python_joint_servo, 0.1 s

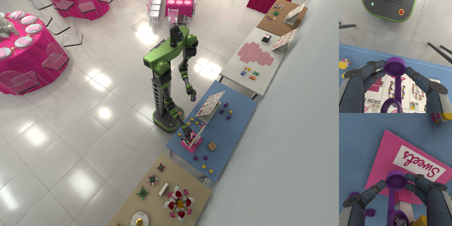R joints 16 11 69 -27 -47 -118, 576 -379 64, 16 12 -98, -49 87 2, 40, tips 0 -28 145, 12 29 146, -12 29 146. L joints -40 -23 113 -37 -109 -43, 306 145 127, 27 1 -96, -13 99 -3, 40, tips 0 29 145, 12 -29 146, -12 -29 147. Torso joints 721. Base. Camera 634 -890 1746, -26 37 -89, 80 60 2
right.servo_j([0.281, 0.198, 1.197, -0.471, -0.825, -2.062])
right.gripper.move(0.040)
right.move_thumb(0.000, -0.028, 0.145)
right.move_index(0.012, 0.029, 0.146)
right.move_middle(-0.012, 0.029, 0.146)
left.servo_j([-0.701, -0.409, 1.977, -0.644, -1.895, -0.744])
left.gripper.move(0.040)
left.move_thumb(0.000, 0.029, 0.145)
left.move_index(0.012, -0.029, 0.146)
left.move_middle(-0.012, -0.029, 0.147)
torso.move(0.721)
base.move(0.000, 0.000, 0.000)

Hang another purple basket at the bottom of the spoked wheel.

right.servo_j([0.282, 0.203, 1.180, -0.476, -0.790, -2.041])
right.gripper.move(0.025)
right.move_thumb(0.000, -0.019, 0.143)
right.move_index(0.012, 0.021, 0.145)
right.move_middle(-0.012, 0.021, 0.144)
left.gripper.move(0.025)
left.move_thumb(0.000, 0.021, 0.144)
left.move_index(0.012, -0.022, 0.145)
left.move_middle(-0.012, -0.019, 0.145)
